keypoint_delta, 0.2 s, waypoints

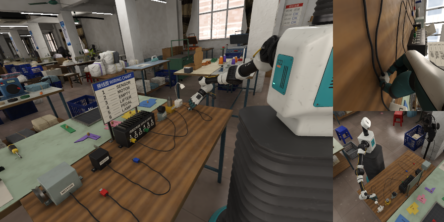R 153 547 1146, -55 78 28, -45 0 -89, 5, tips 19 33 124, 15 62 127, 7 44 63, -10 43 56, -22 42 51. Base. Camera 563, -4 43 90, 100 9 0

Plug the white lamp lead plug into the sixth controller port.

R499501500503499504499499496t496492500i501504498m500500506r501498504l501499503 B500500500
